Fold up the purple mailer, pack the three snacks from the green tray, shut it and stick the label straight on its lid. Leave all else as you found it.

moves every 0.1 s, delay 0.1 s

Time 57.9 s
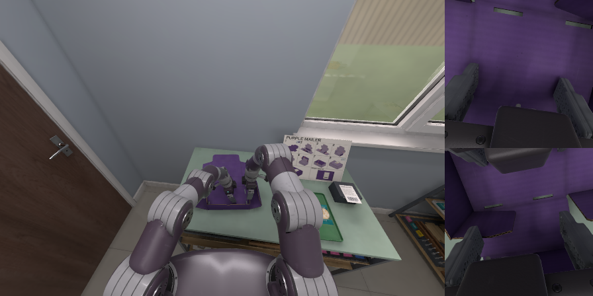C544 R539704367501600498500502600094e542589329 L520720371535594499498500400093e480618325

hold
hold
L499485496500500503460
L498462497500499506460
L498446501501499506460
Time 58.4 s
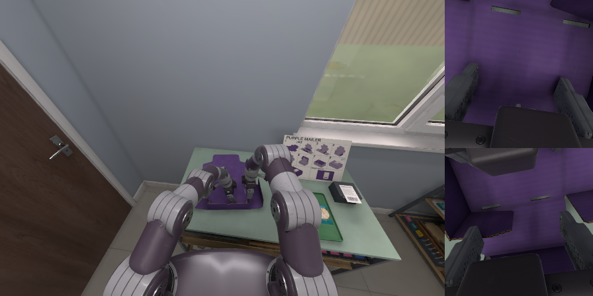C544 R539704368501600497500503600094e542590330 L520718370533594499498499400093e480616325

L497448497500499506488
L496462481500499507500
L496478463499499508500
L496492452499500508500
L496503450499500507500
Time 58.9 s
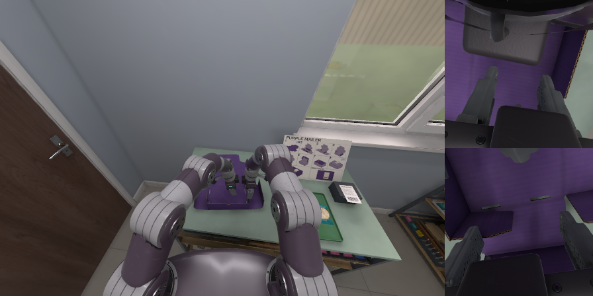C544 R539704368501600497500503600094e542590330 L518696362522598501501501400050e482592317

L497518463499500505500
L498528481
L499520493
L499507497
L499500498500500501500
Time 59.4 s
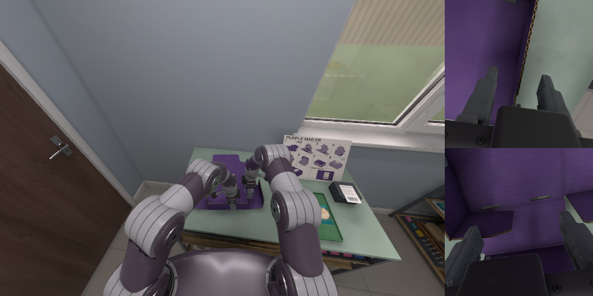C544 R539704368501600497500503600094e542590330 L516704347515599500500500400050e486591312

L500499499
hold
L500500500500500500460
L500500500500500500460
L500500500500500500471
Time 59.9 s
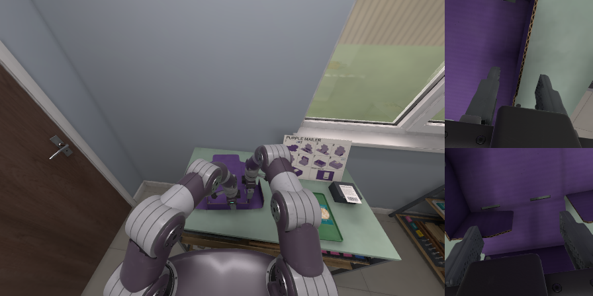C544 R539704368501600497500503600094e542590330 L516704346514599500501500400029e487591312

hold
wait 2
R500504501
R500491509504500502500 L500501500
R501477521505500504500 L500503501
R501479534505500503500 L500504500
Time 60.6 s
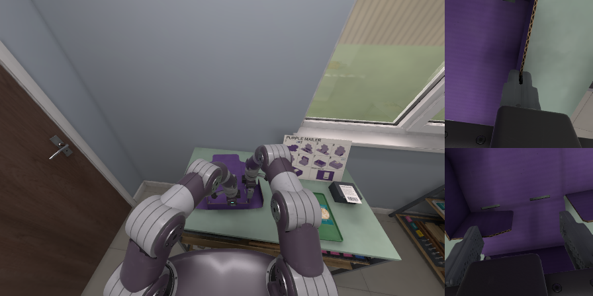C544 R539703369499600498500502600094e542589329 L516704346514599500501500400002e487591312

R501491545505500501500 L500506500
R501501549504500500500
R501507546504501500500
R500519528503501499500
R500530510502500498500 L500506500500500499500
